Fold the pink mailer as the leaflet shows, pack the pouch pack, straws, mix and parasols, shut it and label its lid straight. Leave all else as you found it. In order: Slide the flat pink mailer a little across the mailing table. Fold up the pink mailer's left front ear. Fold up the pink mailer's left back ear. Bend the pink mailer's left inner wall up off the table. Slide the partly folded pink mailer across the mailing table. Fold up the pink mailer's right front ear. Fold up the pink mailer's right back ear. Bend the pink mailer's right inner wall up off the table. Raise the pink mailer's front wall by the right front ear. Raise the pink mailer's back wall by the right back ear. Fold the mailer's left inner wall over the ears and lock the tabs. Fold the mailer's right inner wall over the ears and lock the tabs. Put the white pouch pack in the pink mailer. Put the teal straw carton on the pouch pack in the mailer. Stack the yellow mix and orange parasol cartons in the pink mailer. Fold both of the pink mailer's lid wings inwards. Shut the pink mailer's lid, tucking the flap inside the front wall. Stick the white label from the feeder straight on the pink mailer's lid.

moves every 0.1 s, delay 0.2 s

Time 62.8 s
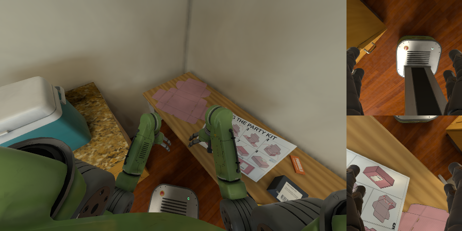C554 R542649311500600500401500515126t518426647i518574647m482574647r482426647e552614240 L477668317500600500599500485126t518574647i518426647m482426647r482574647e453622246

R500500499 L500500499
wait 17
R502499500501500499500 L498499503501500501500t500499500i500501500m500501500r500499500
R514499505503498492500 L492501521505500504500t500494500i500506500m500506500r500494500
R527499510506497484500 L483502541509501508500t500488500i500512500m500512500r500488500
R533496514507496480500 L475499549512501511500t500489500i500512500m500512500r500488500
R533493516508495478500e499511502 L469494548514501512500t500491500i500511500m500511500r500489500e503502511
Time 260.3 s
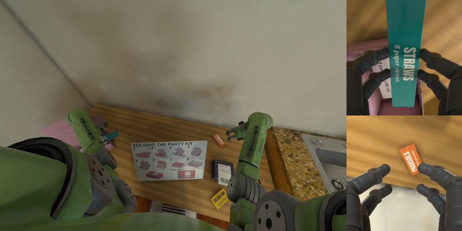C554 R599672334499598517400500493040t519472647i518528647m482528647r482472646e563620255 L374683332501600500553499415039t519528646i518472646m482472646r482528646e428617277

L445495484500491501500
L466496489500494501500
hold
L500499499
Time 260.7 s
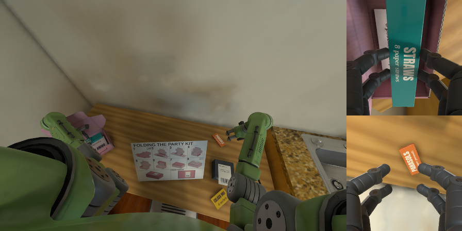C554 R599672334499598517400500493040t519472647i518528647m482528647r482472646e564620255 L353682325501600500563499422039t519528646i518472646m482472646r482528646e415613280

hold
L501501500500500501500
L498515503
L496530505
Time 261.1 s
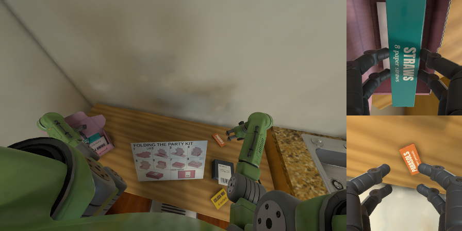C554 R599672334499598517400500493040t519472647i518528647m482528647r482472646e563620256 L352682325500600500563500422039t519528646i518472646m482472646r482528646e414613280

L496538505
L498538503
L500533501
L501527499
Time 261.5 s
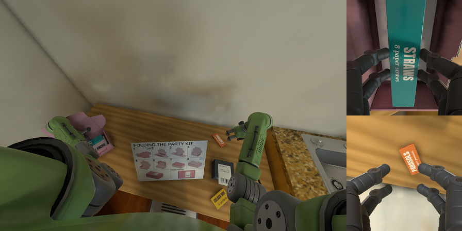C554 R599672334499598517400500493040t519472647i518528647m482528647r482472646e564620255 L351697327501600499563499422039t519528646i518472646m482472646r482528646e411616283

L501521499
L501515499
L500507499
hold
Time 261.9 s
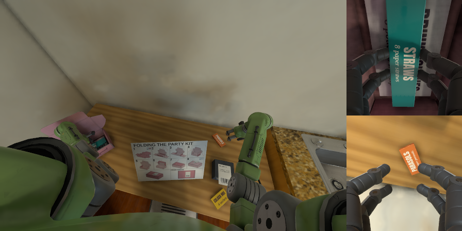C554 R599672334499598517400500493040t519472647i518528647m482528647r482472646e563620255 L351707328500600500563499422039t519528646i518472646m482472646r482528646e409618284

hold
hold
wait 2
L502498499
hold
